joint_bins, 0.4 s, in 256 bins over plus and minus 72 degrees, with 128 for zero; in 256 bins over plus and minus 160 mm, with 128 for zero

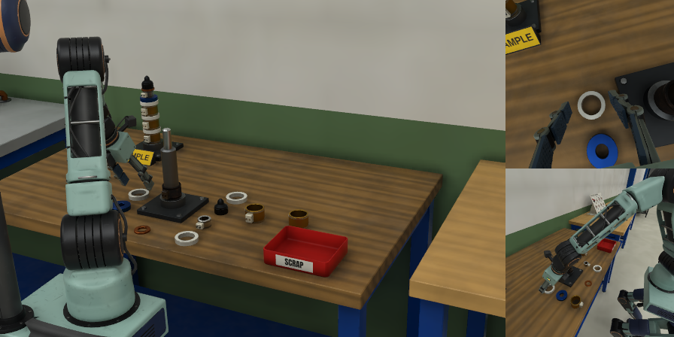R joints -33 29 5 101 -43 32 71, 569 293 52, 52 -1 -86, -2 -100 0, 73. Torso joints 218. Base. Camera -905 -821 818, 82 42 -38, 44 -90 -4

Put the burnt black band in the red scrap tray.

134 105 133 142 138 135 116 124 128 128 128 128
